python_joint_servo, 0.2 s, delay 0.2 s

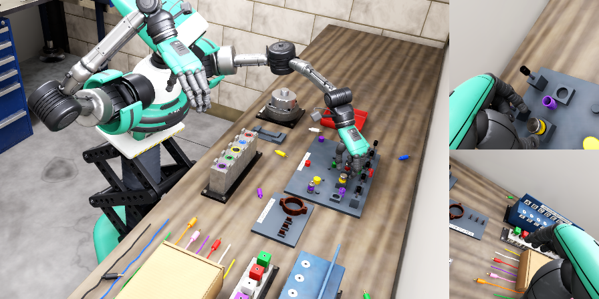R joints 153 58 -80 99 -80 109 -138, 430 -253 1239, 0 0 -100, 100 0 0, 96, tips 15 -12 123, 21 106 124, 4 106 125, -13 107 122, -28 104 102. L joints 120 30 -103 65 94 -56 19, 722 136 950, 0 0 -100, -95 31 0, 20, tips 15 -23 124, 15 -72 125, 6 -44 74, -10 -40 66, -21 -39 59. Torso joints 153. Base. Camera 1051 -952 1744, -48 67 -57, 78 62 7
right.servo_j([2.670, 1.020, -1.396, 1.723, -1.404, 1.898, -2.401])
right.gripper.move(0.096)
right.move_thumb(0.015, -0.012, 0.123)
right.move_index(0.021, 0.106, 0.124)
right.move_middle(0.004, 0.106, 0.125)
right.move_ring(-0.013, 0.107, 0.122)
right.move_little(-0.028, 0.104, 0.102)
left.servo_j([2.101, 0.519, -1.795, 1.128, 1.637, -0.984, 0.326])
left.gripper.move(0.020)
left.move_thumb(0.015, -0.023, 0.124)
left.move_index(0.015, -0.072, 0.125)
left.move_middle(0.006, -0.044, 0.074)
left.move_ring(-0.010, -0.040, 0.066)
left.move_little(-0.021, -0.039, 0.059)
torso.move(0.153)
base.move(0.000, 0.000, 0.000)

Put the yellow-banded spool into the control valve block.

left.servo_j([2.092, 0.518, -1.802, 1.135, 1.624, -0.976, 0.335])
left.gripper.move(0.015)
left.move_thumb(0.015, -0.027, 0.124)
left.move_index(0.015, -0.068, 0.125)
left.move_middle(0.006, -0.043, 0.074)
